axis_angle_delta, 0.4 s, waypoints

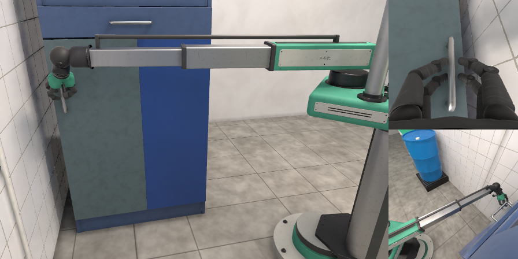R 1059 563 784, 61 -34 -72, 49 87 0, 17, tips 18 -16 145, 18 17 145, -18 17 145, -18 -17 145. Camera -33 1326 1156, 47 -79 -40, -86 -51 1

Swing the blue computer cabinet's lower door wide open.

position: 0.4 -0.2 0.0; gripper: 0.4; thumb: 0.0 0.6 -0.1; index: 0.0 -0.8 -0.1; middle: 0.0 -0.8 -0.1; ring: 0.0 0.8 -0.1
